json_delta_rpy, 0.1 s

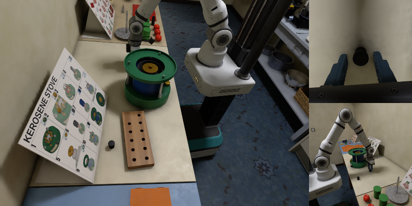R 494 -67 34, 0 0 -100, 5 100 0, 42. Base. Camera 683 846 722, -25 -63 -73, -96 23 13

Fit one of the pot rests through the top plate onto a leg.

{"arm": {"position": {"x": -0.3, "y": 0.3, "z": -0.9}}}
